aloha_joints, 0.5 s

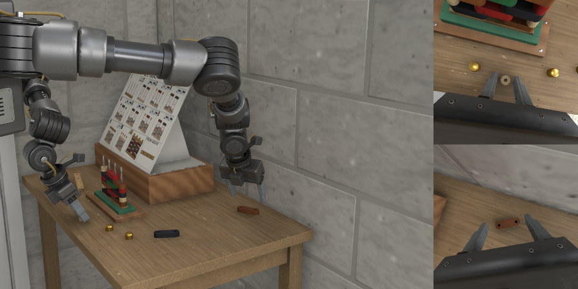R joints 83 44 -122 75 -28 -9 -64, 658 -415 56, 46 5 -88, 10 -99 0, 79. L joints 71 -11 -121 104 -68 -52 1, 371 -57 17, 43 -20 -88, -42 -91 0, 34. Torso joints 774. Camera -582 -1118 589, 81 53 -26, 54 -84 -1
[1.239, -0.199, -2.114, 1.811, -1.191, -0.913, 0.017, 0.31, 1.449, 0.776, -2.128, 1.312, -0.496, -0.156, -1.112, 0.72, 0.774]

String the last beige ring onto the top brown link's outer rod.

[1.239, -0.199, -2.116, 1.812, -1.192, -0.914, 0.019, 0.08, 1.449, 0.776, -2.128, 1.311, -0.496, -0.156, -1.112, 0.72, 0.774]
